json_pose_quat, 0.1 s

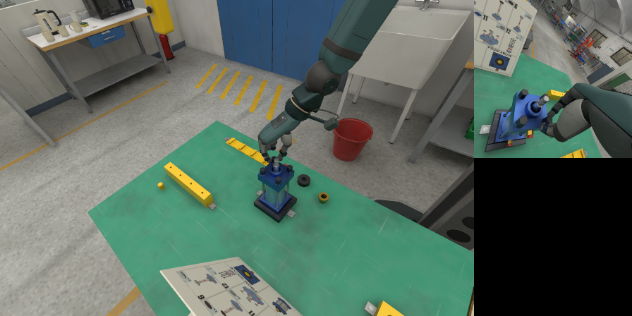R 435 503 182, 0 0 -100, 62 79 0, 7, tips 17 31 124, 16 61 126, 6 45 69. Base. Camera 184 859 645, 52 -46 -72, -74 -67 -11
{"arm": {"position": [0.435, 0.503, 0.182], "rotation": [0.001, -0.328, -0.945, 0.000], "gripper": 0.007, "thumb": [0.017, 0.031, 0.124], "index": [0.016, 0.061, 0.126], "middle": [0.006, 0.045, 0.069]}, "base": [0.000, 0.000, 0.000]}

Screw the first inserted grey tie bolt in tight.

{"arm": {"gripper": 0.006, "thumb": [0.006, 0.033, 0.124], "index": [0.025, 0.060, 0.126], "middle": [0.006, 0.044, 0.068]}}
